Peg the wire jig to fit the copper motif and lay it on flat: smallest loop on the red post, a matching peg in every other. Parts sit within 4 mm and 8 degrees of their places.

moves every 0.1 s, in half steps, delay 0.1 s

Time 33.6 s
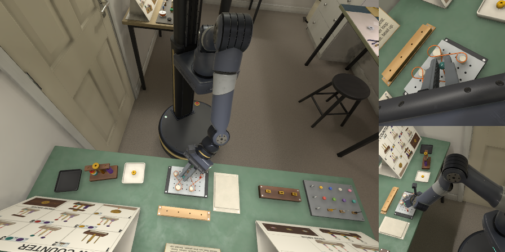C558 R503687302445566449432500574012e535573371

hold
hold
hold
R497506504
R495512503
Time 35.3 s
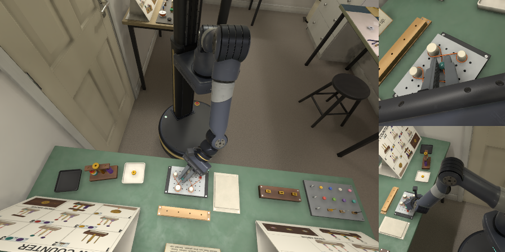C558 R502694302444565449433500574012e535579368

hold
hold
R500496502
R502476502
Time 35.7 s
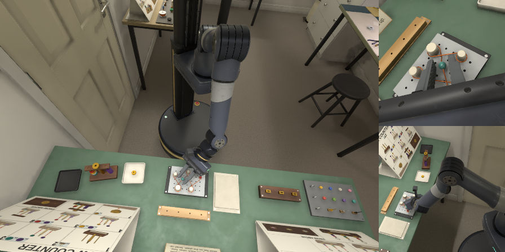C558 R502694302445566449433500574025e535579368

R505454507500500500535
R516432515
R526420525
R534416535
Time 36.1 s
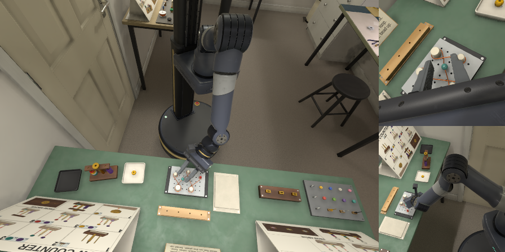C558 R504686304445566449432500574038e536571373

R539424540
R534440535
R526458525
R512480512
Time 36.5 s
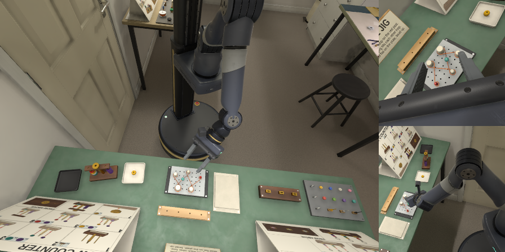C558 R512669311445566449432500574060e540558385

R503492505
hold
hold
hold
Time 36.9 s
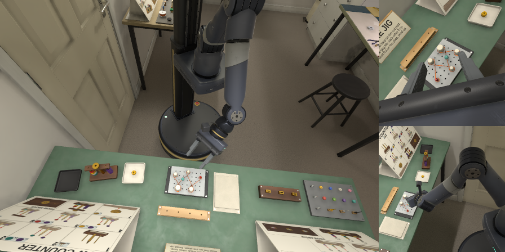C558 R513667312445566449432500574060e541556387

hold
hold
hold
hold
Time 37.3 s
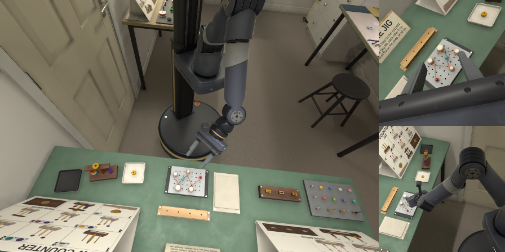C558 R513667312444566449433500574060e541556387

hold
